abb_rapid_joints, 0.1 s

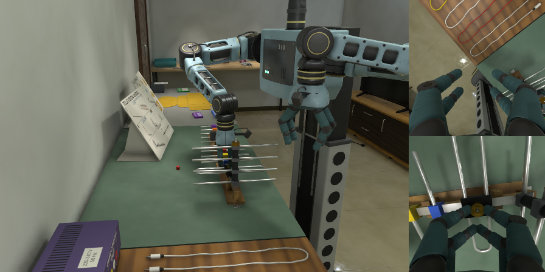R joints 86 12 -116 109 -103 65 -146, 315 11 89, -1 1 -100, 40 92 1, 17, tips 19 -15 130, 19 18 131, -19 5 127, -19 -5 127. L joints 95 109 -82 133 -82 101 -32, 294 409 310, 0 0 -100, 56 -83 0, 50, tips 19 33 131, 19 -33 131, -19 -33 131, -19 33 131. Torso joints 743. Base. Camera 775 1015 579, -33 -88 -33, -93 36 -1
T_ROB_R: MoveAbsJ [86.2,12.1,-116.4,109.4,-103.0,65.0,-145.8], vmax, fine, tool0;
T_ROB_R: g_MoveTo 16.9;
T_ROB_R: Set_thumb [18.6,-15.5,130.4];
T_ROB_R: Set_index [18.6,17.7,130.8];
T_ROB_R: Set_middle [-18.6,5.3,126.6];
T_ROB_R: Set_ring [-18.6,-5.4,126.6];
T_ROB_L: MoveAbsJ [95.3,108.8,-81.6,132.6,-82.3,100.7,-31.5], vmax, fine, tool0;
T_ROB_L: g_MoveTo 49.8;
T_ROB_L: Set_thumb [18.9,33.1,130.6];
T_ROB_L: Set_index [18.6,-32.9,131.4];
T_ROB_L: Set_middle [-18.6,-32.9,131.1];
T_ROB_L: Set_ring [-18.6,32.8,131.2];
Set_torso [743.5];
Set_base [0.0,0.0,0.0];

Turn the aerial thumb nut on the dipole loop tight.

T_ROB_R: MoveAbsJ [85.2,13.7,-115.7,110.9,-104.6,66.1,-128.9], vmax, fine, tool0;
T_ROB_R: g_MoveTo 1.8;
T_ROB_R: Set_thumb [18.7,4.4,121.4];
T_ROB_R: Set_index [18.6,-13.2,114.8];
T_ROB_R: Set_middle [-18.6,-10.9,116.8];
T_ROB_R: Set_ring [-18.6,10.8,116.8];
T_ROB_L: MoveAbsJ [95.3,108.8,-81.6,132.6,-82.2,100.8,-31.5], vmax, fine, tool0;
T_ROB_L: g_MoveTo 49.6;
T_ROB_L: Set_index [18.6,-33.1,131.4];
T_ROB_L: Set_ring [-18.6,32.9,131.1];
